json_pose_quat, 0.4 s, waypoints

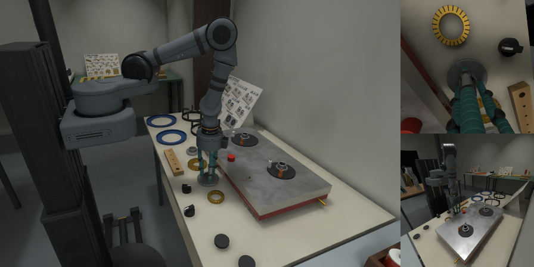R 415 -57 29, 0 0 -100, -94 -33 0, 39. Base. Camera 109 -728 588, 33 83 -45, 93 -37 1
{"arm": {"position": [0.415, -0.057, 0.029], "rotation": [0.000, 0.816, -0.578, -0.002], "gripper": 0.039}, "base": [0.000, 0.000, 0.000]}

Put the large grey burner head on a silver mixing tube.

{"arm": {"position": [0.444, -0.042, 0.127], "rotation": [-0.002, 0.817, -0.577, 0.003], "gripper": 0.000}}
